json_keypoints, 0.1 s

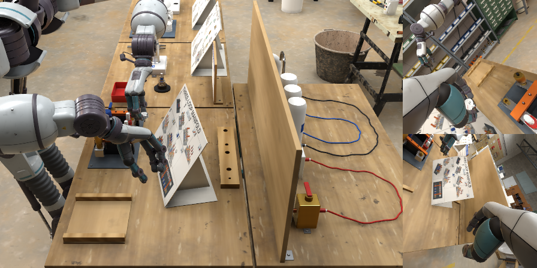R 490 -582 337, 38 -30 -88, 57 82 -3, 36, tips 21 30 153, 30 86 155, 5 87 155. L 417 -90 226, 16 -12 -98, 27 96 -8, 32, tips 21 -32 153, 30 -82 155, 6 -87 154. Base. Camera 608 -1647 1185, 2 83 -56, 100 -2 1
{"right": {"points": [444.8, -546.0, 442.4, 473.7, -604.6, 337.9, 506.1, -558.6, 336.2], "thumb": [21.0, 29.6, 153.2], "index": [30.1, 86.0, 154.6], "middle": [5.5, 86.6, 154.6]}, "left": {"points": [397.7, -74.9, 343.5, 424.5, -64.8, 224.1, 410.3, -114.8, 228.0], "thumb": [20.9, -31.9, 152.8], "index": [29.8, -82.0, 154.6], "middle": [5.6, -86.8, 154.3]}, "base": [0.0, 0.0, 0.000]}

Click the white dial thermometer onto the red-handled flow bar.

{"right": {"points": [444.8, -546.0, 441.2, 473.7, -604.5, 336.7, 505.9, -558.7, 334.9], "thumb": [21.0, 29.9, 152.8], "middle": [5.5, 85.8, 154.6]}, "left": {"points": [374.3, -79.5, 308.7, 387.2, -67.2, 188.6, 377.2, -102.9, 189.6], "thumb": [22.2, -50.6, 147.9], "index": [29.1, -70.7, 151.5], "middle": [6.4, -79.9, 152.4]}, "base": [0.1, 0.0, 0.000]}
